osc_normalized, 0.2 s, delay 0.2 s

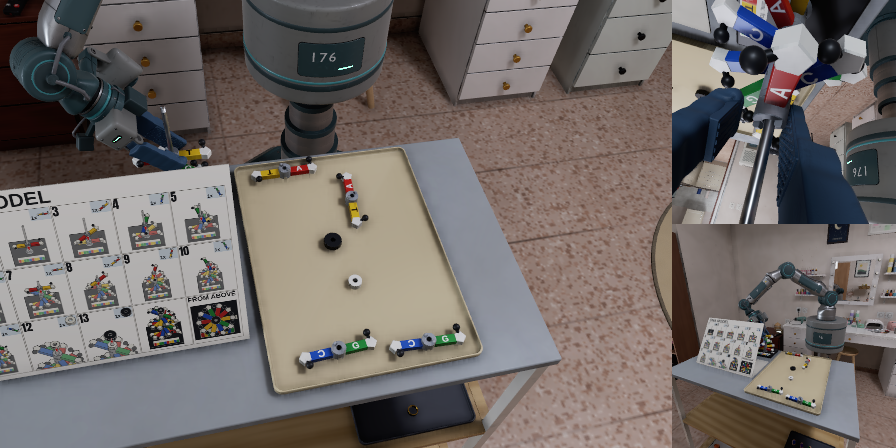R 454 -344 148, -2 64 -76, -100 -2 1, 33. Base. Camera 1232 -298 962, -57 19 -80, 21 97 8

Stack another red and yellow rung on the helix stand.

[-0.006, -0.055, 0.039, 0.000, 0.000, 0.000, 0.28, 0.000, 0.000, 0.000]
